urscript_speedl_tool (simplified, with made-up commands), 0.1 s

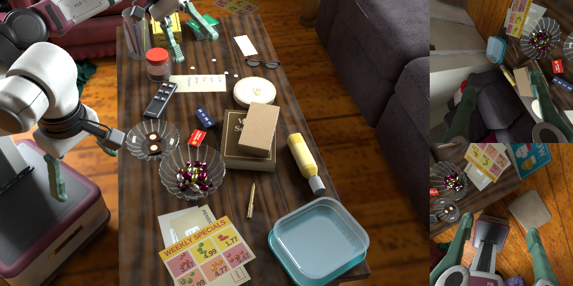R -220 543 397, 0 100 0, -58 0 -81, 100. L -45 530 724, 50 68 -53, -69 69 24, 100. Camera 1350, 0 76 65, 100 0 0

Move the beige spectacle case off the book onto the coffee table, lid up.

right: speedl(in_tool([0.000, 0.000, 0.000, 0.00, 0.00, 0.00]), a=5)
right: rq_move(0)
left: speedl(in_tool([-0.179, -0.141, 0.262, 0.47, -0.28, -2.04]), a=5)
left: rq_move(0)
